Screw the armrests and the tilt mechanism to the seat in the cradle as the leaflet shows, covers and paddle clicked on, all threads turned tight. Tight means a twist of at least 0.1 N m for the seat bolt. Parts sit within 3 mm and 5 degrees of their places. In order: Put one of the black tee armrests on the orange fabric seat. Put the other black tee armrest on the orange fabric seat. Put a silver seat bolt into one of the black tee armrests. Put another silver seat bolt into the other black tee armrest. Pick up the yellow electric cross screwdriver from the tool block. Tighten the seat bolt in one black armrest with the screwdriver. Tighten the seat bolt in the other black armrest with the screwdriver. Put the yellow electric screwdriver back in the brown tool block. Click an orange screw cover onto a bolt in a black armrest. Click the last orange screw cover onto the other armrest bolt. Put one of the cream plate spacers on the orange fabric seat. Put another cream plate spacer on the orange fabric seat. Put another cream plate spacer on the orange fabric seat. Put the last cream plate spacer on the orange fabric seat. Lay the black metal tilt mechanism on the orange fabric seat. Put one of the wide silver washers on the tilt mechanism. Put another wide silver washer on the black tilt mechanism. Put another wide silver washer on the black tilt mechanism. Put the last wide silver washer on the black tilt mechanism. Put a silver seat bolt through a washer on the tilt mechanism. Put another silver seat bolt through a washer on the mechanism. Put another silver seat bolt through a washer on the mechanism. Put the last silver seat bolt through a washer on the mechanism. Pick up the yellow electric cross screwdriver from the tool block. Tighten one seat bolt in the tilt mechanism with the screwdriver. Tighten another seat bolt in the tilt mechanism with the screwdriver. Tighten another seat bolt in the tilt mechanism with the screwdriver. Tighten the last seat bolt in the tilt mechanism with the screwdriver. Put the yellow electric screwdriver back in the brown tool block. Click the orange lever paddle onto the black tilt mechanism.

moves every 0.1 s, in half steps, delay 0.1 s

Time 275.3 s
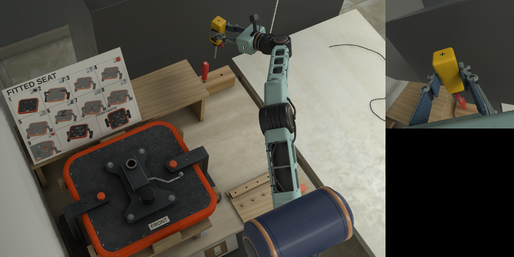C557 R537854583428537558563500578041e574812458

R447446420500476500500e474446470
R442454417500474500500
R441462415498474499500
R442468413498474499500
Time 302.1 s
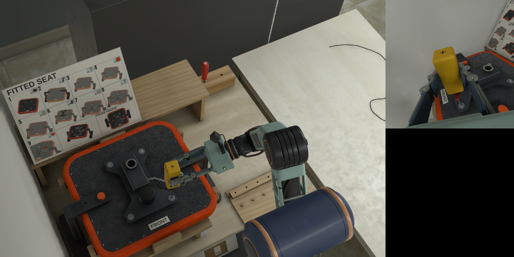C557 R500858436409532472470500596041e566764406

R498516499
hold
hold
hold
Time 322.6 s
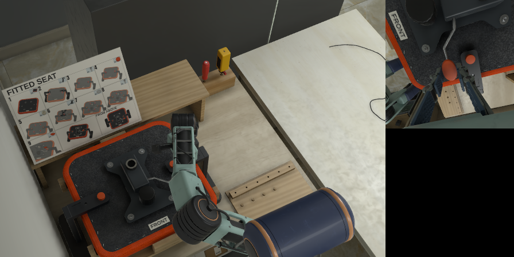C557 R506886454500600500455500589032e514790372

hold
R499514502
R499508502
R500500500
R500494500
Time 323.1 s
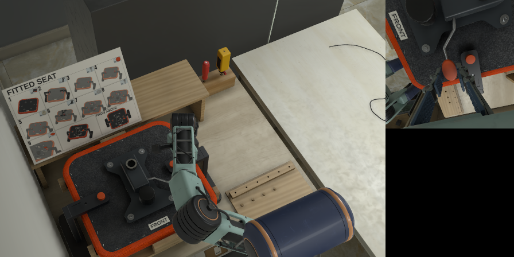C557 R506886454500600499455500589032e514790372

hold
hold
R500500500
hold
hold
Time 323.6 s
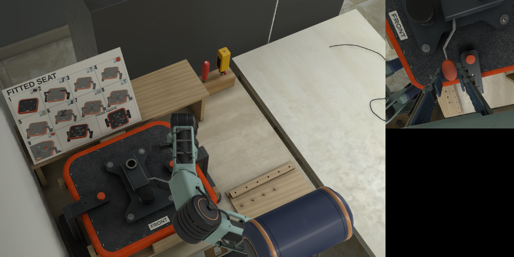C557 R506886454500600500455500589032e514790372

hold
R501500498500500500516
hold
R500500500
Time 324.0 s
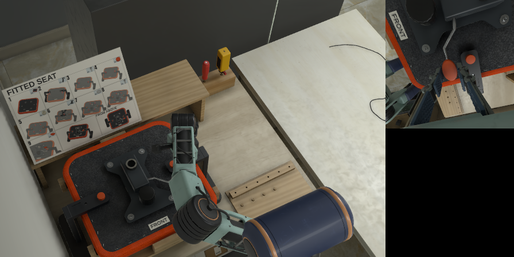C557 R506886454500600500455500589039e515790372

hold
hold
hold
R500472500
R503444504
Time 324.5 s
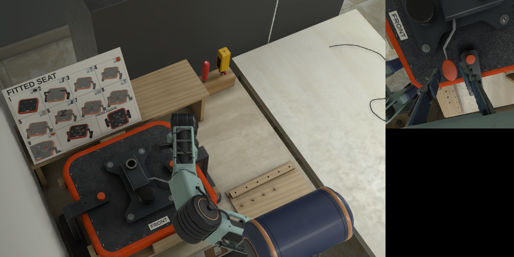C557 R506886454500600500455500589048e514790372

R515434509
R534440516
R559464530e516484523
R582488541
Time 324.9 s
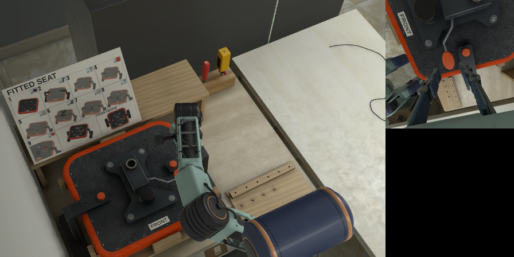C557 R510873456499600500455500589048e519784372

R594504549
R596508550
R597510548e514494560
R596510550e514498560
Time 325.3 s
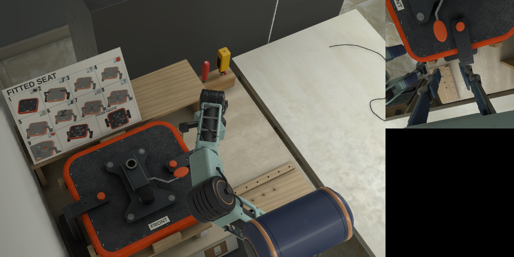C557 R529872466499600499455500589048e523781382

R596510550e517498563
R597508548501500498500e520500565
R599508549e525502569
R595510547e529506571
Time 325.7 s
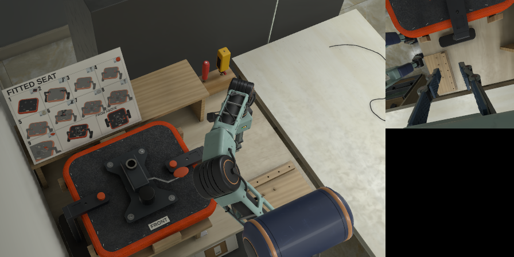C557 R550874477499600499455500589048e527781397

R595510547e531508570
R588508544e531510565
R577508538
R559506530
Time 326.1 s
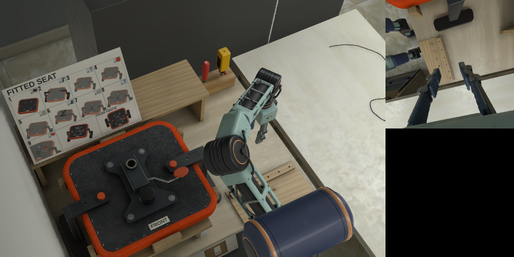C557 R570876488499600499454501589048e534783413

R537504520
R522502510
R509500504
hold
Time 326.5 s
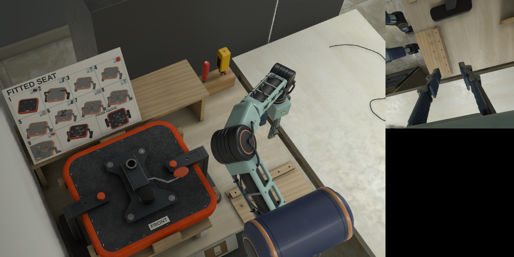C557 R580877493499600499455500589048e538784420

hold
hold
hold
hold
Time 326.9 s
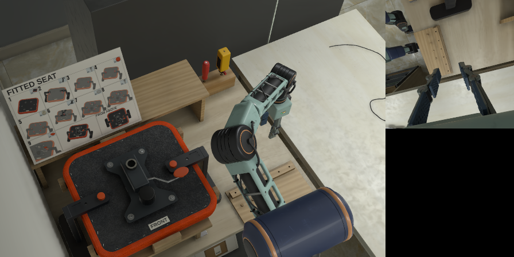C557 R580877493500600500455500589048e538784420

hold
hold
hold
hold
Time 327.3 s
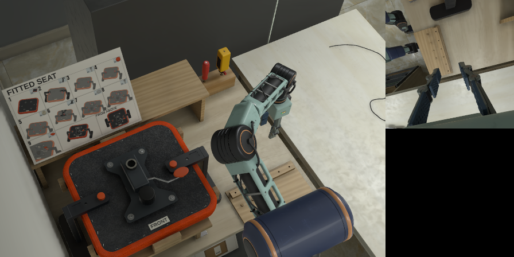C557 R580877493500600500455500589048e538784420

hold
hold
